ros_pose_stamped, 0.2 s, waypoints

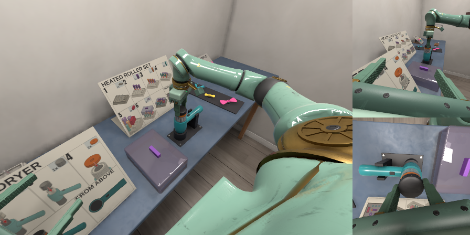R 460 -373 190, 0 0 -100, -38 92 0, 51. L 349 83 291, 51 -85 -13, -85 -48 -23, 110. Base. Camera 99 -52 626, 54 -45 -71, -64 -77 0
right_pose: {position: {x: 0.4601, y: -0.3735, z: 0.1904}, orientation: {x: -0.195, y: 0.981, z: -0.001, w: 0.001}}
right_gripper: {position: 0.0510}
left_pose: {position: {x: 0.3492, y: 0.0828, z: 0.2908}, orientation: {x: 0.609, y: -0.444, z: 0.606, w: 0.256}}
left_gripper: {position: 0.1100}
base: {forward: 0.0000, left: 0.0000, turn_left: 0.000}

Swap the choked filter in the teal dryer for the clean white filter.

right_pose: {position: {x: 0.4597, y: -0.3730, z: 0.1880}, orientation: {x: -0.044, y: 0.999, z: 0.000, w: -0.001}}
right_gripper: {position: 0.0449}
base: {forward: 0.0000, left: 0.0001, turn_left: 0.000}
